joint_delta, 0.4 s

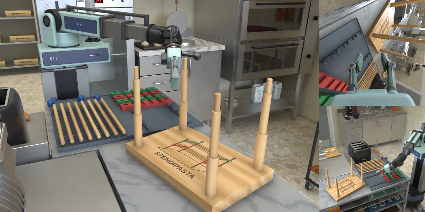R joints -34 87 99 99 -51 -61 -19, 764 298 141, 75 -32 -58, 54 -20 82, 49. Torso joints 701. Base. Camera 1680 -160 437, -86 37 -36, 40 92 0

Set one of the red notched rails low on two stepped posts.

R495498484484549526685500 B500500500
